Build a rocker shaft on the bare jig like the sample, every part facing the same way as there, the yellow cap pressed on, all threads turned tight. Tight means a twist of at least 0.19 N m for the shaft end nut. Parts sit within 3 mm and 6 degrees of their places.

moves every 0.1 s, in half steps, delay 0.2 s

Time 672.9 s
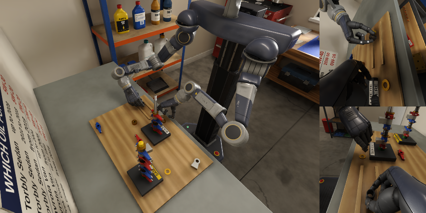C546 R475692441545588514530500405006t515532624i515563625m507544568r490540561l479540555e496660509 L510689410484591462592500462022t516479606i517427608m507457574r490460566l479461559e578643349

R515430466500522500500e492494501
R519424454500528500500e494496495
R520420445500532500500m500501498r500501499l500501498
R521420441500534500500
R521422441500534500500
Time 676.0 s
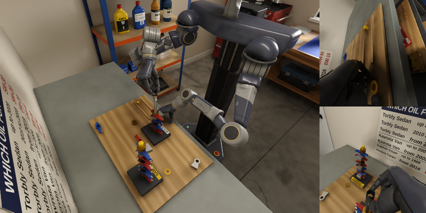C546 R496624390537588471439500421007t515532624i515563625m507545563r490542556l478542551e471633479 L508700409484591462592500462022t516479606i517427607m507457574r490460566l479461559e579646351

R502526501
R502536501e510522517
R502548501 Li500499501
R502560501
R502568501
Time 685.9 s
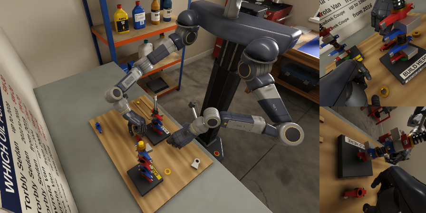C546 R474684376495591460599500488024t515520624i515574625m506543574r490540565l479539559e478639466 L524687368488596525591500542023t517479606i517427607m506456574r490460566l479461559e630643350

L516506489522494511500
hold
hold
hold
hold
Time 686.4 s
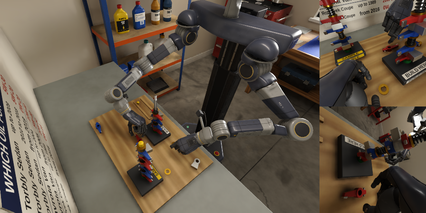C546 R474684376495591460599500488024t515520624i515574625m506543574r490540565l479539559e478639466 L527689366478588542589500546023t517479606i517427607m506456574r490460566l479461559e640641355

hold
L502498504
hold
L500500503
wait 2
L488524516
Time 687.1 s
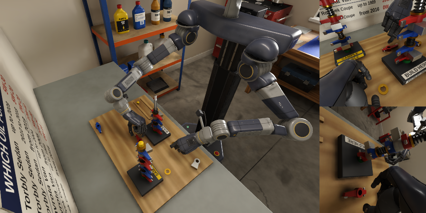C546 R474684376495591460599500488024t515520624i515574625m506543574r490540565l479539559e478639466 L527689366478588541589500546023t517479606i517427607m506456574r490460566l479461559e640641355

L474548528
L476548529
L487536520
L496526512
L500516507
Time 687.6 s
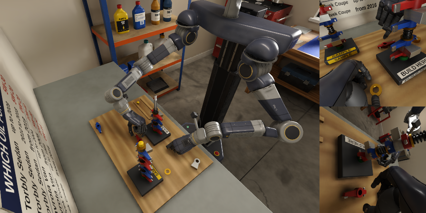C546 R474684376495591460599500488024t515520624i515574625m506543574r490540565l479539559e478639466 L522698371479588542589500546023t517479606i517427607m506456574r490460566l479461559e636648357

L500508503
hold
L502502501
Lt499500500
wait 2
Lt500495501i500504501
hold
Lt500495500i500505500
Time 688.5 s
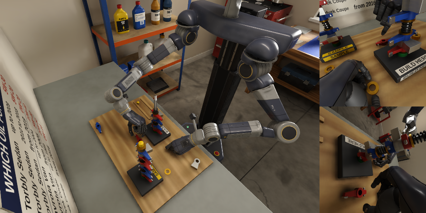C546 R474684376495591460599500488024t515520624i515574625m506543574r490540565l479539559e478639466 L522701372478588541589500546023t517479606i517427607m506456574r490460566l479461559e635650359

Li501505500
L500502503i501505500
Lt499498500i500505500
Lt499497500i500505500
Lt500496500i501505500
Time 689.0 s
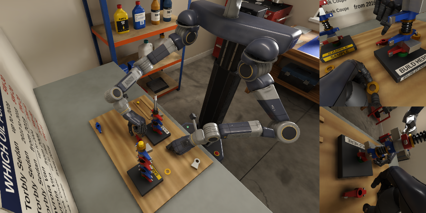C546 R474684376495591460599500488024t515520624i515574625m506543574r490540565l479539559e478639466 L522701372478588541589500546015t518475606i518434608m506456574r490460566l479461559e635650359

Lt499499499i500501499
Lt500496498i501504498m500500498r500500498l500500499
Lt500495498i501505497m500500497r500500497l501500497
Lm500500497
L500498503m500500497r500500497l501499497
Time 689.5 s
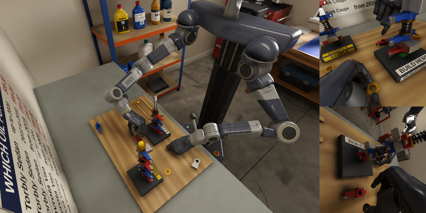C546 R474684376495591460599500488024t515520624i515574625m506543574r490540565l479539559e478639466 L522701372478588541589500546013t518474606i518436608m506456573r490460565l479461559e635650359

L500492503t499496498m500500497r500500497
L500486503t499497498m500500497l500500498
L502480501t499499498i500504498m500500497r500500497l500500498
L500474503i500503499m500500497r500499498
L499466504t499499499m500500499l500499499
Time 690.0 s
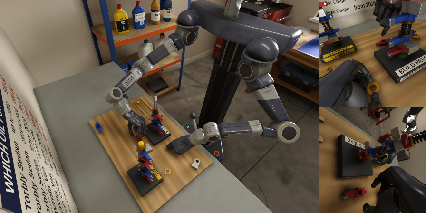C546 R474684376495591460599500488024t515520624i515574625m506543574r490540565l479539559e478639466 L522700372479588541589500546013t518473607i518435608m507456568r490460561l479460555e635650358

L495454506r499499500
L487438510500502500500m500500501r499499501l500500501e481486476
L480424513500504500500e469480467
L475412517e457478461
L474402518500502500500e449474458
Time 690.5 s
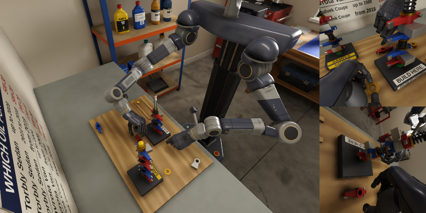C546 R474684376495591460599500488024t515520624i515574625m506543574r490540565l479539559e478639466 L520686373479588542589500546013t517474607i517435608m507456567r490459560l479459554e631646353

L474400515500504500500e444466454
L474398511500504500500e446454452
L478398506500504500500e448446456
L482398504500504500500e453442460
L483398500502504501500e453440466
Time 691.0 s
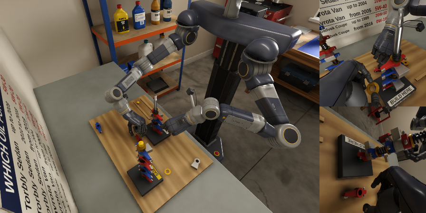C546 R474684376495591460599500488024t515520624i515574625m506543574r490540565l479539559e478639466 L513663376480589542590500543013t517474607i517435608m507456567r490458560l478460554e620639343

L479400502502504501500e450438470
L471402509500504500500e442434474
L460420520m500500501e434440481
L451446533500502500500
R500500503 L453468537
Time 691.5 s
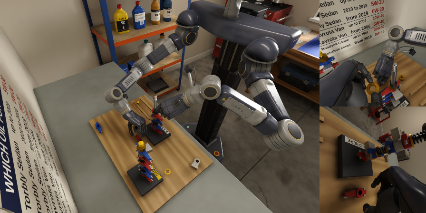C546 R474684376495591460599500488024t515520624i515574625m506543574r490540565l479539559e478639466 L507635376482588543592500540013t517474607i517435608m507456567r490458560l478460554e607621334

L462482531499502502500
L477492521
L493498510
hold
hold
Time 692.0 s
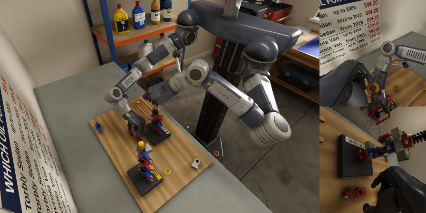C546 R473684376495591460599500488024t515520624i515574625m506543574r490540565l479539559e478639466 L496626384482589543592500538013t517474607i517435608m506456568r490458560l478460554e591613333

hold
hold
hold
Le487530508
Le474562518
Le465572527
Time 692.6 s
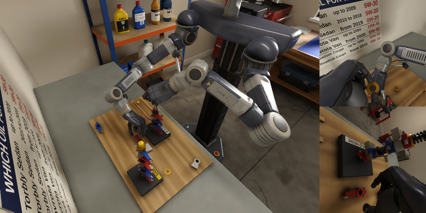C546 R474684376495591460599500488024t515520624i515574625m506543574r490540565l479539559e478639466 L496627384482589543592500538013t517474607i517435608m506456568r490458560l478460554e591613333

Le463570533
Le463566537
Le460558540
Le465550537
hold
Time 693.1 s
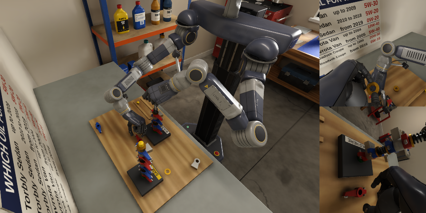C546 R473684376495591460599500488024t515520624i515574625m506543574r490540565l479539559e478639466 L496627384482588543592500538013t517474607i517435608m506456568r490458560l478460554e582631340

hold
hold
L504498515
L504500528
L505502531
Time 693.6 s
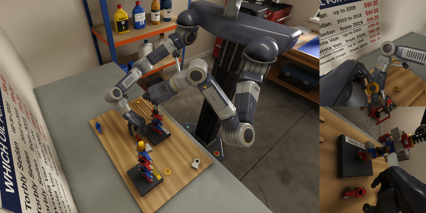C546 R474684376495591460599500488024t515520624i515574625m506543574r490540565l479539559e478639466 L496627384482589543592500538013t517474607i517435608m506456568r490458560l478460554e578637345

L505502524
L503506512
L502512504
L502518501
L503522502
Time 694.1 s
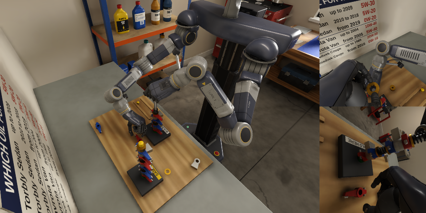C546 R473684376495591460599500488024t515520624i515574625m506543574r490540565l479539559e478639466 L496628389482589543592500538013t517474607i517435608m506456568r490458560l478460554e576638346

L503524502
L502522501
L502516501
L502510501
hold
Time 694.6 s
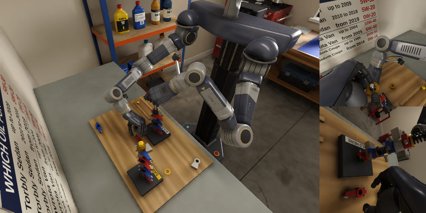C546 R474684376495591460599500488024t515520624i515574625m506543574r490540565l479539559e478639466 L496634390482589543592500538013t517474607i517435608m506456568r490458560l478460554e580643348

hold
hold
L502500501
L500502500
L500504500
L502504501
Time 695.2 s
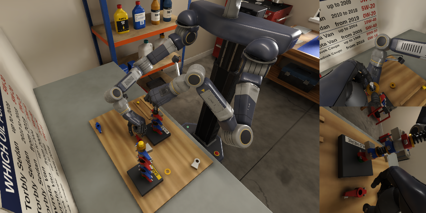C546 R473684376495591460599500488024t515520624i515574625m506543574r490540565l479539559e478639466 L496635389482589543592500538013t517474607i517435608m506456568r490458560l478460554e580644348

L503504502
L502504504
hold
L502500501
hold
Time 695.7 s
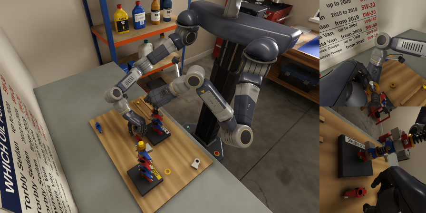C546 R474684376495591460599500488024t515520624i515574625m506543574r490540565l479539559e478639466 L496637389482589543592500538013t517474607i517435608m506456568r490458560l478460554e581645349

hold
R512522501 L502512501
R520544500 L502530501
R517546497e510510493 L502546501
R505536494 L502554501
R501526496 L500548503
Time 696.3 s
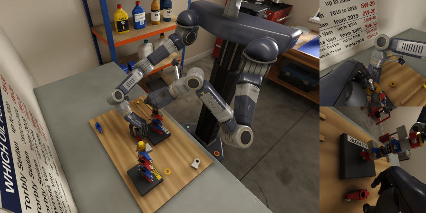C546 R476690376495591460599500488024t515520624i515574625m506543574r490540565l479539559e480642466 L496641389482589543592500538013t517474607i517435608m506456568r490458560l478460554e584649351

R503518500 L502534501
R500508503 L502516501
hold
R502498501
hold
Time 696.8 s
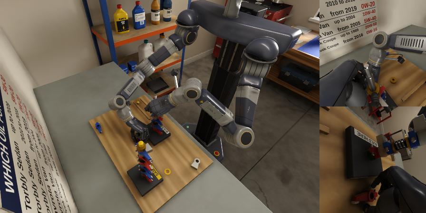C546 R476696375495591460599500488024t515520624i515574625m506543574r490540565l479539559e481642465 L496651389482589543592500538013t517474607i517435608m506456568r490458560l478460554e588654355

Rt500504500i500496500
Lt500500499i500501500
Rt500504500i500496500 Lt500501500i500499500
Rt500503500i500496500 Lt500502500i500498500
Rt500503500i500496500 Lt500504500i500496500
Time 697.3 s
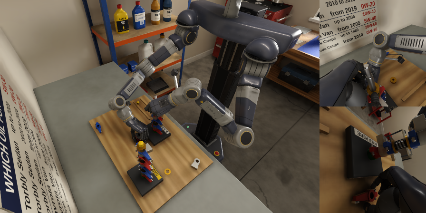C546 R476696375495591460599500488019t515523624i515571625m506543574r490540565l479539559e481642465 L496651389482589543592500538013t517474607i517435608m506456568r490458560l478460554e588654355

Rt500503500i500496500 Lt499505500i499492499m500500502r500500502l500500502
Rt500503500i500496500 Lm500500504r500502503l501501503
Rt500503500i500496500 Li499496500m500500505r500502503l500501504
Rt500504500i500495500 Lm500500504r500501503
Rt500502499i500497499 Ll500500502
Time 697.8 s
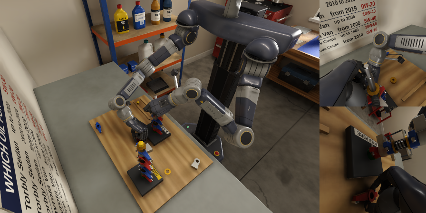C546 R476696375495591460599500488013t515527624i515566625m507543574r490540565l479539559e481642465 L496651389482589543592500538023t517479607i517427607m506456571r490460562l479460557e588654355

Rt501506499i501494498m500500498r500500499l500501499 Lr500500502
Rt501510497i502490496m500500497r500500497l501500497 Lm500500501
R502496501i501490497m500500497l501501497 Lr500500501
R502490501t500511497i501490497m500500497r500500497 L502490501
R502480501m500500497r500500497l501500498 L503480500
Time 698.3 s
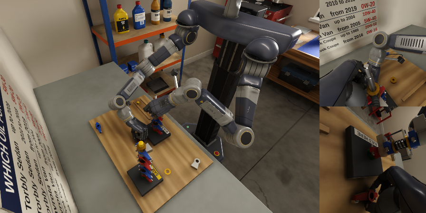C546 R476696375495591460599500488011t516528624i516564625m507543571r491540563l479539557e481642465 L496651389482589543592500538023t517480607i516427608m506456574r490460566l478461559e588654355

R506470499m500500497l500500498 L510476490500502500500
R512464494m500500497r499500497l500500498 L518480476500506500500
R527462477 L532490457500514500500e534496485
R545466459m500500497r500501497l500501498 L546502442500522500500e551502488
R563484442 L557516430500530500500
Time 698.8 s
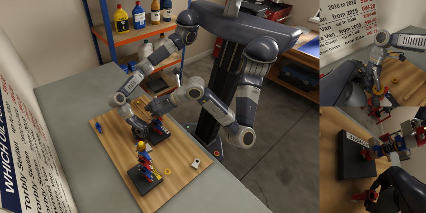C546 R479688373495591460599500488011t515528624i515564625m507544567r490540559l479540554e480641464 L500646384485589544594500533023t517480607i516427608m506456574r490460566l478461559e590652352

R569504437m500500497r500501498l500501498 L562530429500536500500
R560522445e525494449 L562540434500538500500
R545532459e523496459 L560544440500538500500
R527532477m500501499r500501499l500501499 L557546443500538500500
R513528492 L555548446500538500500
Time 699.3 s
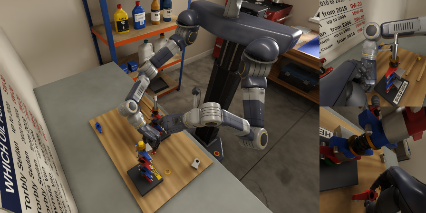C546 R494691358495592460599500488011t515528624i515564625m507544563r490541557l478541552e486639452 L517655365499588547600500502023t516480607i516427608m506456574r490460566l478461559e605655354

R504518501 L555552449498538499500
R503510502m500501500r499501500 L555554449497538500500
R500504503 L556556447497538500500
L558560448498538499500e507480483
L554558450498534499500e504478481
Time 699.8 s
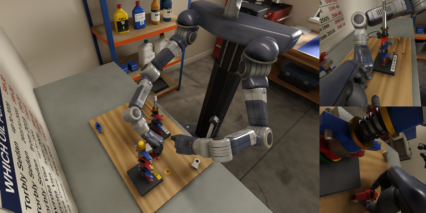C546 R496696356495591460599500488011t515528624i515564625m507545563r490542556l478542551e488640450 L531668352513588545595501470023t516480607i516427608m506456574r490460566l478461559e609655354

L548552456499528502500e505476479
L538542466499520502500e508476479
L529532474498510499500e506482485
L514516488498504499500
L506504499
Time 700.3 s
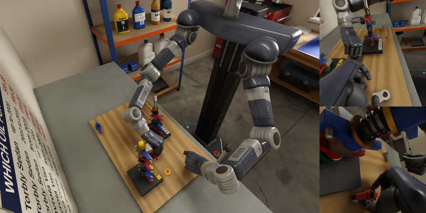C546 R496696356495591460599500488011t515528624i515564625m507545563r490543556l478542551e488640450 L545682339524588540585501447023t516480607i516427608m506456574r490460566l478461559e612650350

hold
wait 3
Lt500500501i500499502
Lt501504508i499493510
Lt501515516i498481516
Lt501526515i499475513
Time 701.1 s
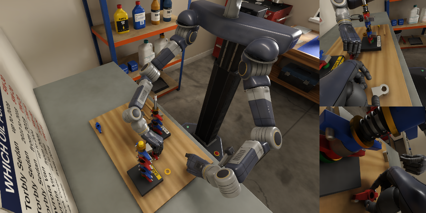C546 R496696356495591460599500488011t515528624i515564625m507545563r490543556l478542551e488640450 L546684338525588540584500446024t517480607i516426610m506456574r490460566l478461559e612649349

Lt498527507i500481505
Lt499516501
Lt498506500i500494499
Lt499503499
hold
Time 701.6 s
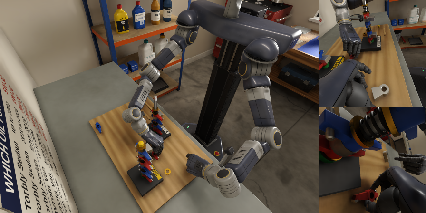C546 R496696356495591460599500488011t515528624i515564625m507545563r490543556l478542551e488640450 L546684338525588540584500446069t516511623i515397624m506456574r490460566l478461559e612649349

Lt500501500
Rt500507499i501493499 Lt500491502i501512502
Rt500502500i500498500 Lt500484502i501517502
Rt500499500i500501500 Lt500486501i500515501
Rt500498500i500502500 Li500512500
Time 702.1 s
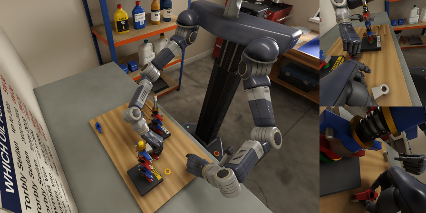C546 R496696356495591460599500488012t515528624i515565625m507545563r490543556l478542551e488640450 L546684338525588540584500446059t515505624i515405626m506456574r490460566l478461559e612649349

Rt500496500i500503500 Li500512500
Rt500495500i500505500m500500501r500500501l500500501 Lt500498498i500512500
Rt500494500i500506500m500499505r500500503l501498503 Lt500491500i500505500
Ri500505500m500498507r500499503l501497504 Lt500489500i500504500
Ri500503500m500498508r500498507l500499504 Lt500489500
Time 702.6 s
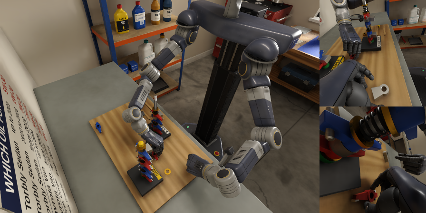C546 R496696356495591460599500488019t515523624i515570625m507545563r490542557l478542552e488640450 L546684338525588540584500446040t515495624i515423626m506456574r490460566l478461559e612649349

Rm499500506l500500503 Lt500500499i500505500
Rt500499500i500501500r500500504l500500503 Lt500501500i499500500
Rm500500502r500500502 Lt499500500i500501500
R500496503r500500502 Lt500493500i500504499m500500499r500500499l501500499
R500488503m500500501l501500501 Lt500495500i500499500m499500500r500500501l501500500
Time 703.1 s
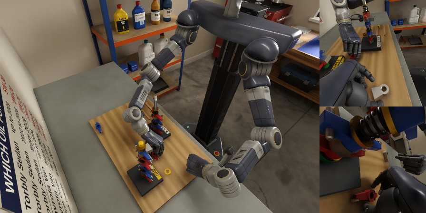C546 R496696356495591460599500488024t515520624i515574625m506544573r490541564l478540558e488640450 L546684338525588540584500446030t515486624i515426626m506456574r490460566l478461559e612649349

R500478503l501500501 Lr500500501
R500476503 Lm500500501
R499474504l500500501
R495468506
R491464508
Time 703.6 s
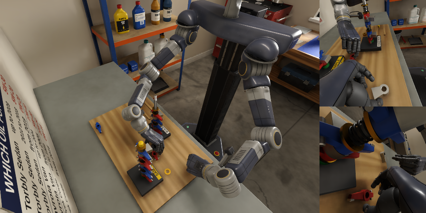C546 R496691356495591460599500488024t515520624i515574625m506543574r490540566l479540559e487639451 L546684338525588540584500446026t515481624i515425626m506456575r490460566l479461559e612649349

R491468508
R491476508
hold
hold
hold
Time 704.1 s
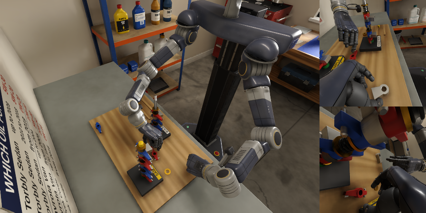C546 R494684357495591460599500488024t515520624i515574625m506543574r490540566l478540559e485637452 L546684338525588540584500446026t515481624i515425626m506456575r490460566l479461559e612649349

R486494512501504498500 L485496507500492500500t500499500i500501500
R470490520504510498500 L472492511500482500500
R460490527508520499500 L465492517500472500500
R457490528511530498500e480494527 L466494515500466500500
R457492528512536497500 L469494515499462502500
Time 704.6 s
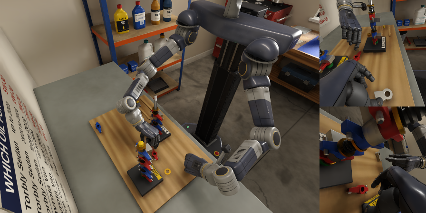C546 R488683361493593463598500480024t515520624i515574625m506543574r490540566l478540559e483637455 L541683340520588543590500457025t515481624i515425626m506456575r490460566l479461559e612651351

R458492526511536496500 L470494513499462502500
R458492526512534494500 L472496514500462500500
R458494526512534494500 L472496514500462500500e511520526
R462494524512536494500 L473496513500462500500e513518527
R462494524510536493500 L473496513500462500500
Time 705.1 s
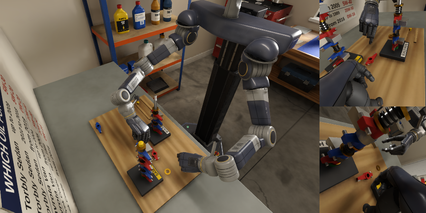C546 R477682367488596476588500452024t515519624i515574625m506543574r490540566l478540559e479637461 L533682343506588547599500488025t515481624i515425626m506456575r490460566l479461559e615657357

R462494524509534492500 L474498515500464500500
R463496523510534490500 L474498515500464500500
R463496523510536490500 L475498514500462500500
R462496521509536492500 L475498514497462500500
R463496523507534490500 L475500514497462500500
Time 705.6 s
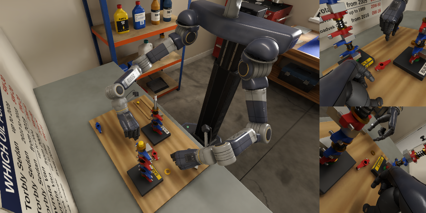C546 R465681374491599492564500423024t515519624i515574625m506543574r490540566l478540559e476637468 L524682346487588546596500527025t515481624i515425626m506456575r490460566l479461559e617664368

R463496523506534489500e491494516 L473500513500462500500
R463498523507536488500 L472500514500462500500
R465498521507536488500 L471500516500464500500
R463498523504534488500 L473500517500464500500
R465496524502534487500 L471502516500462500500e485512524
